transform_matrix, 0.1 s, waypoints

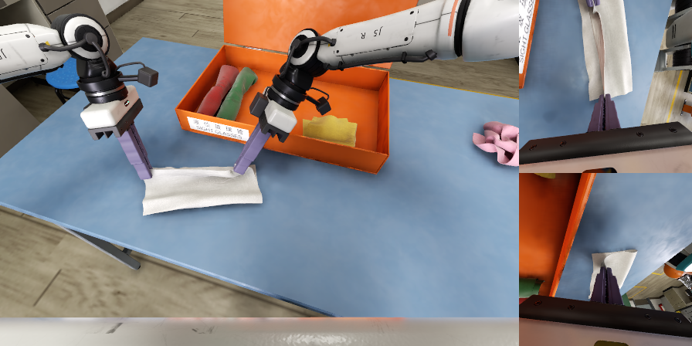R 460 41 34, -31 50 -81, -95 -9 31, 2. L 446 247 32, -30 -10 -95, -95 -9 30, 2. Base. Head 0 55. Camera 142 0 461, 57 0 -82, 0 -100 0
right matrix: -0.084 -0.947 -0.310 0.460 -0.864 -0.085 0.496 0.041 -0.497 0.309 -0.811 0.034; gripper: 0.002
left matrix: 0.112 -0.949 -0.296 0.446 -0.992 -0.087 -0.096 0.247 0.065 0.305 -0.950 0.032; gripper: 0.002
base: 0.000 0.000 0.000
head: -0.001 0.959

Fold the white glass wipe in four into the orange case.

right matrix: -0.085 -0.948 -0.307 0.464 -0.865 -0.083 0.495 0.041 -0.494 0.308 -0.813 0.028; gripper: 0.000
left matrix: 0.111 -0.950 -0.291 0.450 -0.992 -0.087 -0.096 0.248 0.066 0.300 -0.952 0.027; gripper: 0.000
